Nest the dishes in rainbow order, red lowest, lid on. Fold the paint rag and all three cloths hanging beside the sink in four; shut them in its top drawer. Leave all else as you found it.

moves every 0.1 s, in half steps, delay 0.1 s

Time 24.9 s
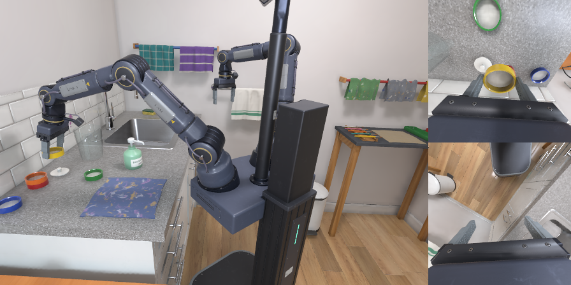C523 R516576572500600500420500441110e580503529 L347604456475597501496500400070e437523441

L433524471
L450524478
L467524484
L481524493
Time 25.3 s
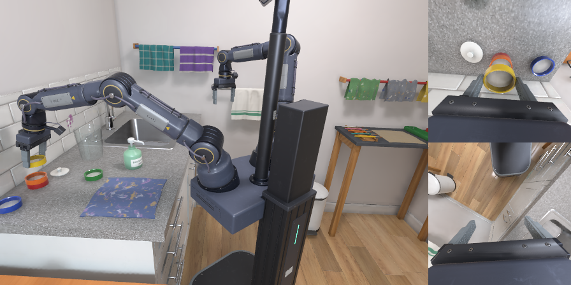C523 R516576572500600500420500441110e580503529 L334610451475597502496501400070e426537442

L491526495
L497528497
L501530498
L502526499
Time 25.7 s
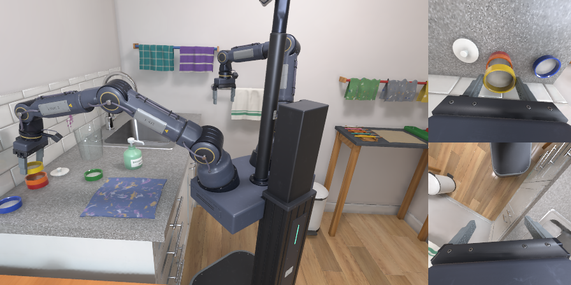C523 R516576572500600500420500441110e580503529 L331616450475597502496501400070e423542442

L504520499
L502510499
hold
hold
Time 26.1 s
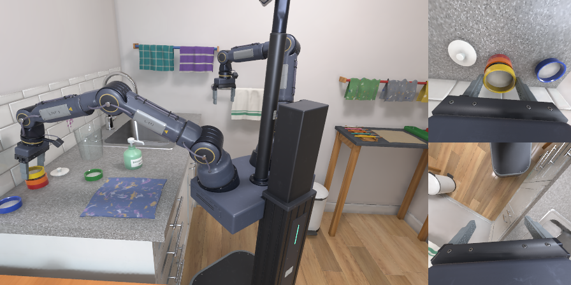C523 R516576572500600500420500441110e580503529 L331620450475597502496501400070e422544442

L504496501
hold
L506498502
L507500504
L505502504
